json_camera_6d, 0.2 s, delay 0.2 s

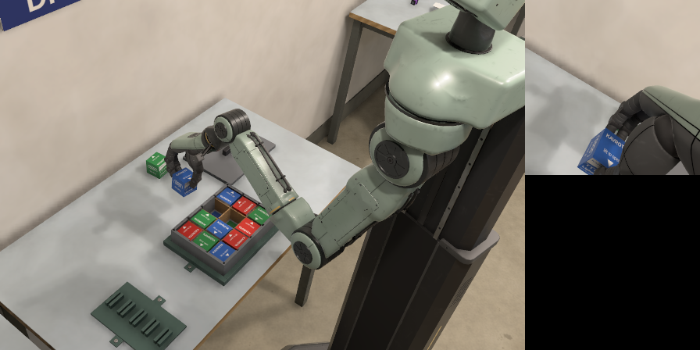R -213 3 1508, -15 76 63, -76 -50 42, 45, tips 19 22 149, 31 87 150, 8 86 150, -13 52 68. Base. Camera 1189, 9 -72 -69
{"arm": {"position": [-0.213, 0.003, 1.508], "rotation": [-0.634, 0.418, -0.651, -0.759, -0.501, 0.417], "gripper": 0.045, "thumb": [0.019, 0.022, 0.149], "index": [0.031, 0.087, 0.150], "middle": [0.008, 0.086, 0.150], "ring": [-0.013, 0.052, 0.068]}, "base": [0.000, 0.000, 0.000]}

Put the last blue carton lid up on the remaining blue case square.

{"arm": {"position": [-0.134, 0.030, 1.499], "rotation": [-0.575, 0.425, -0.699, -0.802, -0.460, 0.380], "gripper": 0.031, "thumb": [0.020, 0.032, 0.147], "index": [0.030, 0.082, 0.150], "middle": [0.007, 0.081, 0.149], "ring": [-0.013, 0.051, 0.068]}, "base": [0.000, 0.000, 0.000]}
